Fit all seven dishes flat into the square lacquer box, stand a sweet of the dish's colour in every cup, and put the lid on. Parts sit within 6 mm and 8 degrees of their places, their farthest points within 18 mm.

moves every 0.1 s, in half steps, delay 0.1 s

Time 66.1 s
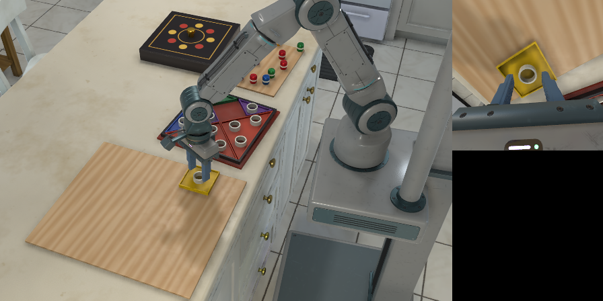C544 R483767501500600500434500575047e547649516

R500510500
R502520501
R502524501
R500518500
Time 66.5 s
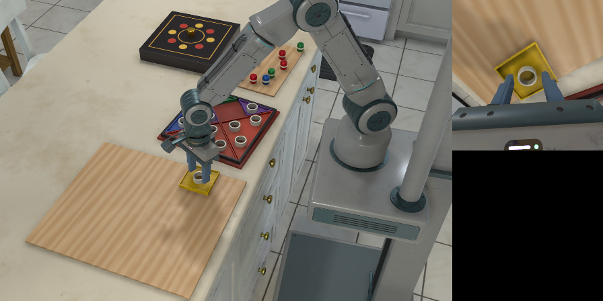C544 R483771501500600500434500575047e545650515

R500510500
hold
hold
R500500500500500500479
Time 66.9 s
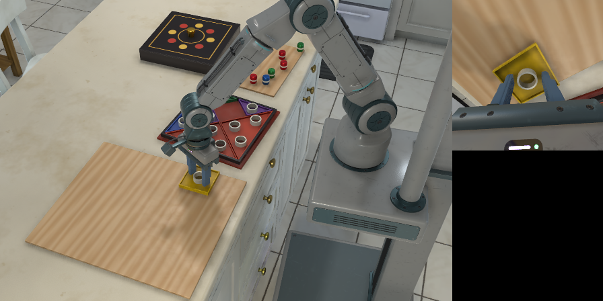C544 R483772501500600500433500575047e545650515

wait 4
R500500500500500500490
hold
hold
R500490500
R501478503
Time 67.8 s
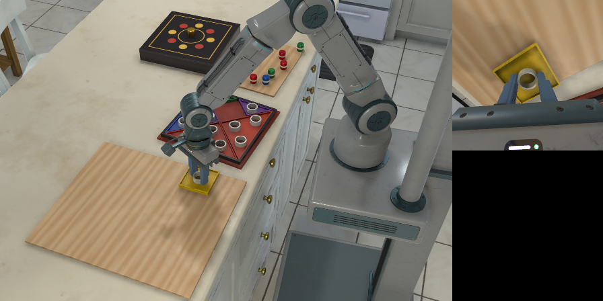C544 R483772501500600500434500575032e545650515

R503458511500498500500
R507446525500494500500
R517454554500486500500
R526474584500476500500
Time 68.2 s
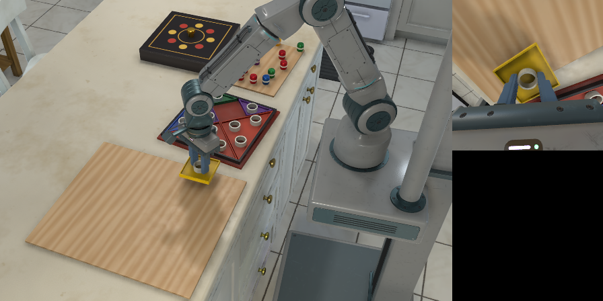C544 R485762506500600500430500571032e552646519

R530490608500470500500
R532498620500468500500
R535500624502468501500
R535500624503466499500
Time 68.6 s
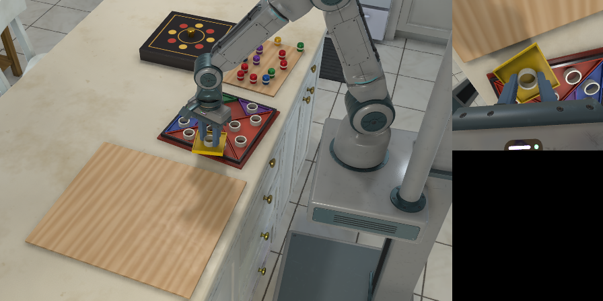C544 R492761531500600499415500553032e558643529

R536500622503466499500
R534500621500466500500
R535500619500466500500
R534502614503468499500
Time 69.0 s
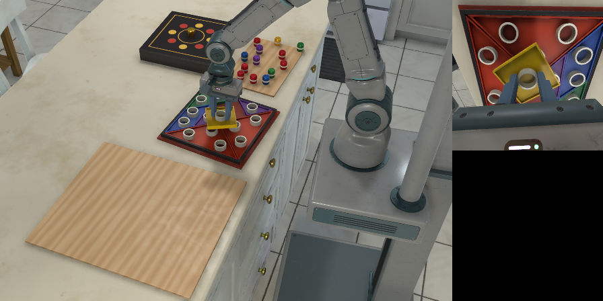C544 R498761554500600499406500533032e561642536

R525512588503476499500
R516522560500482500500
R507524532500490500500
R502518513
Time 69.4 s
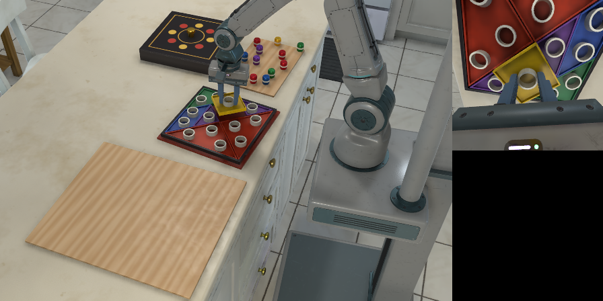C544 R503764572500600499401500516032e560643544

R501508503
hold
hold
R501508498
R501514498
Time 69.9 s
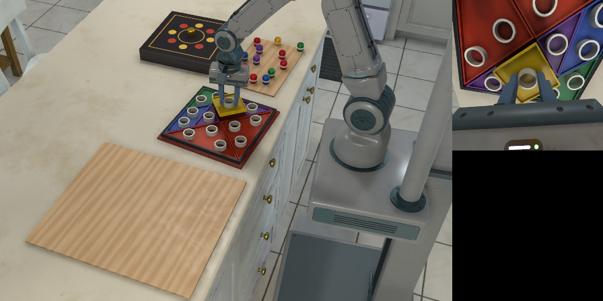C544 R503765572500600500401500516032e559644545

R498516499e485506498
R500514500
R501514498
R500514500
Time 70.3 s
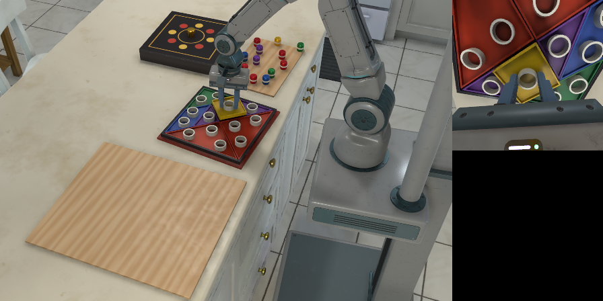C544 R503769572500600500401500516032e556645545

R499512502
R500510500
R500506500
R500504500
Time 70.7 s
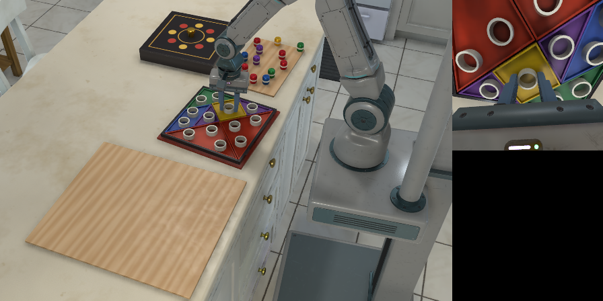C544 R503772572500600500401500516032e555646546

hold
R500502500500500500500
hold
hold
R500502500500500500510
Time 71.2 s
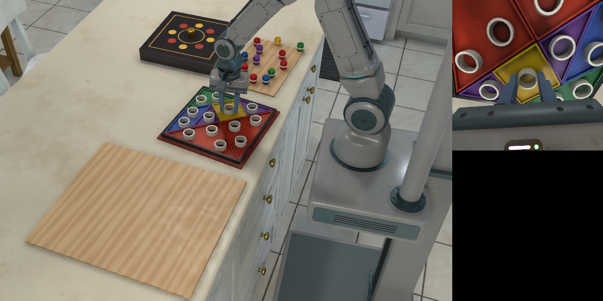C544 R503772572501600499401501516032e555646546

R500502500500500500509
hold
hold
R500494500
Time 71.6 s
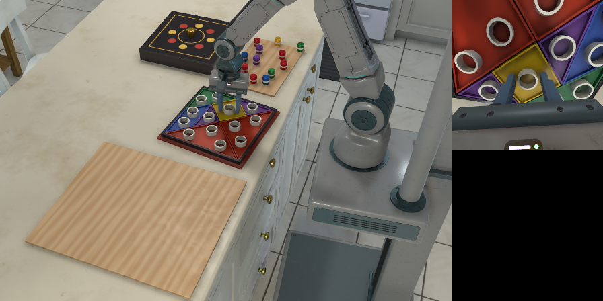C544 R503772572501600499401501516041e555646546

R500486500
R504468509500506500495
R512448523500514500500
R523444543500528500500
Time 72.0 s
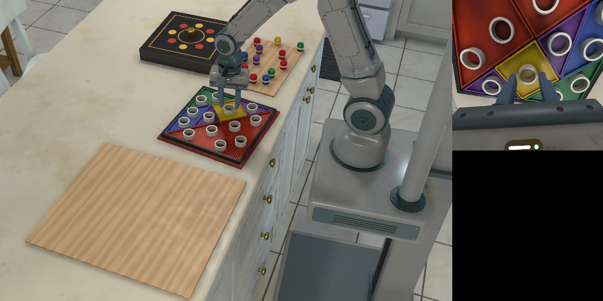C544 R504765574501600500402501521036e559644545

R535458567500544500500
R543476585500556500500
R550490593500562500500
R550498593500562500500
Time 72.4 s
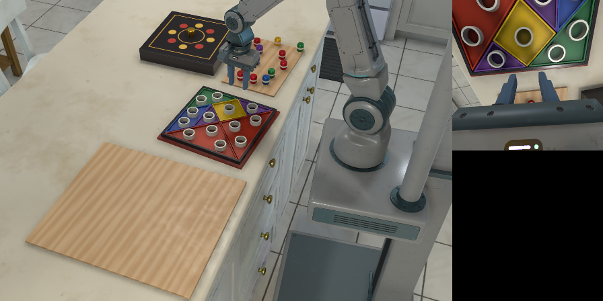C544 R513759591500600499418501557036e564643547

R548502592500560500500
R542510580500552500500
R531520559502540501500
R518526536502524501500
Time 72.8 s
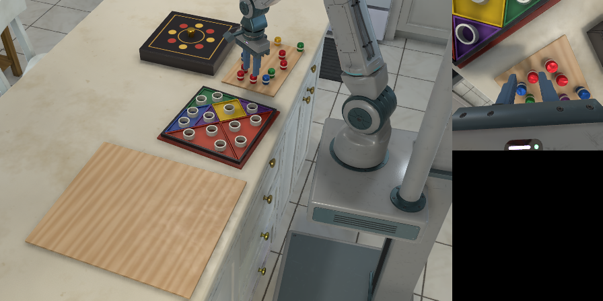C544 R521761607500600499443501582036e563644552

R507522516501510498500
R502514504
hold
hold
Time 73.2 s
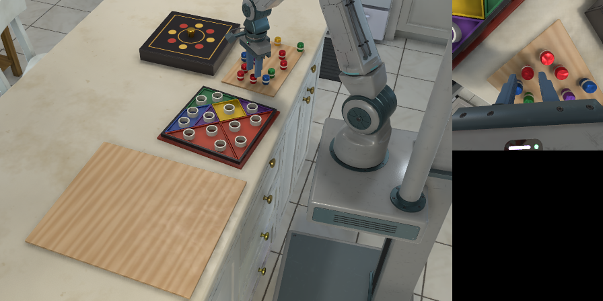C544 R523765610500600500449500586036e560646556

hold
R498514499
R497524501
R499526502
R500520500
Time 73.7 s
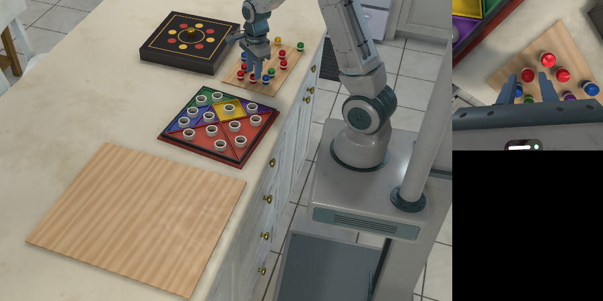C544 R523768610501600500449500586036e558648558

hold
hold
R500500500
R500500500500500500484
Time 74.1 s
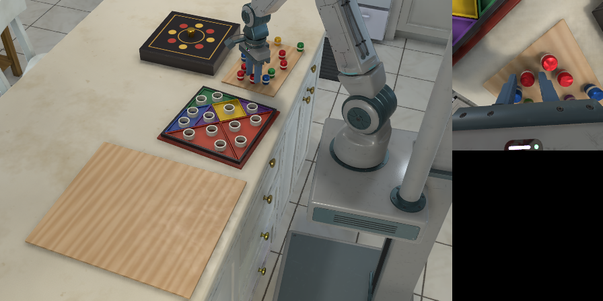C544 R523770610500600500449500586036e558648558

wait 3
R500500500500500500497
hold
hold
R500492500
R500480500
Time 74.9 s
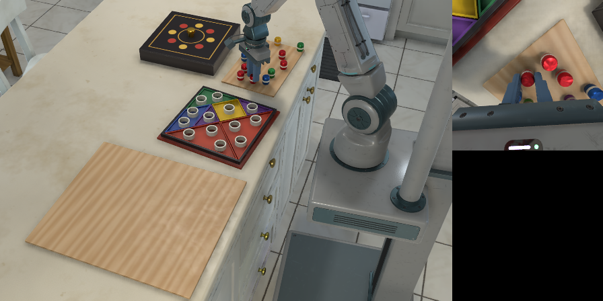C544 R523770610500600500449500586023e558648558

R495458493
R486446480
R469454457
R453474434
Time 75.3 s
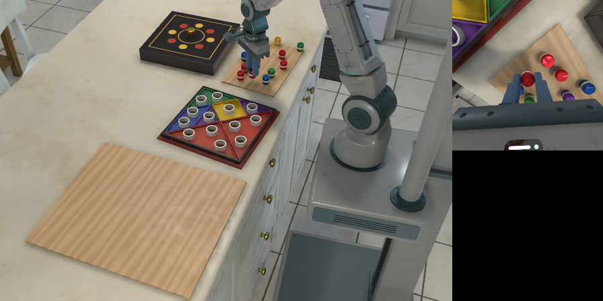C544 R521762608500600500449500586023e561645554

R438490416
R431496407
R429500404
R429500404e477502464
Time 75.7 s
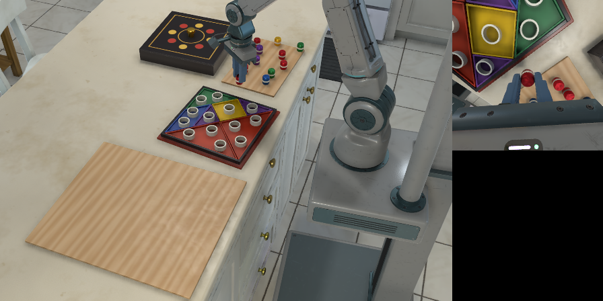C544 R507759589501600500449500586023e560644544

R429500404e475506463
R429500404e473508466
R429500404e471510470
R429500404e469510470
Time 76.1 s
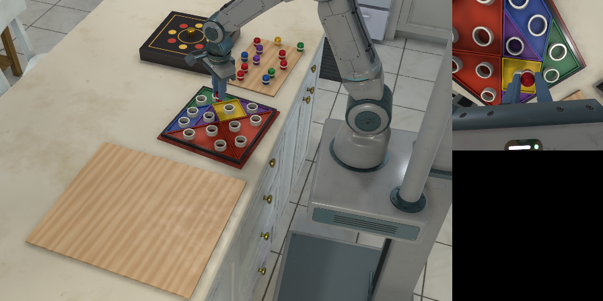C544 R492759568501600501449500586023e554645537

R429500406499500502500e467514469
R435500412e466516471
R449506432e470516476
R465512452
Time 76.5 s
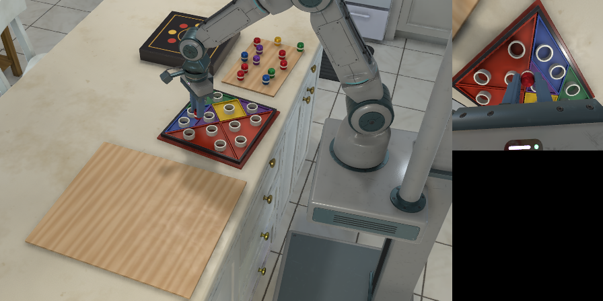C544 R477759548500600501449500586023e547648530

R482514476
R493510492
R500506500
hold
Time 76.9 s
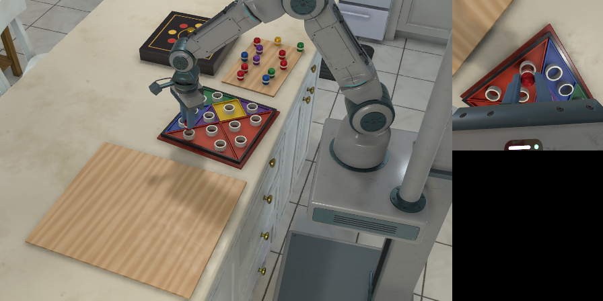C544 R474761543500600500449500586023e544650529

hold
hold
R500508500
R500516500
R500520500
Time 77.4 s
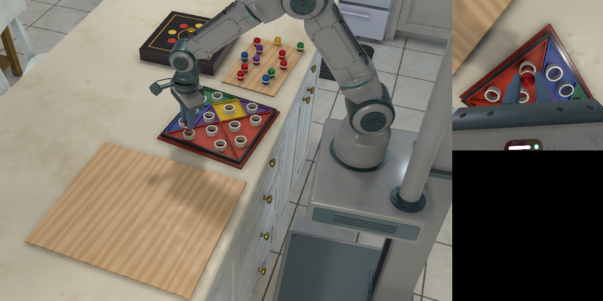C544 R474763544500600500449500586023e543650529

R500520500
R500520500
R499520502
R499514502
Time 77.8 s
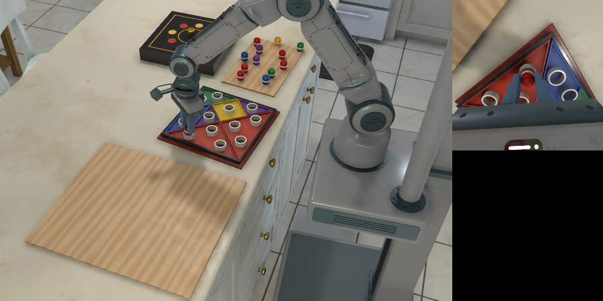C544 R474767543500600500449500586023e541652530

R500508500
R500504500
hold
R500500500
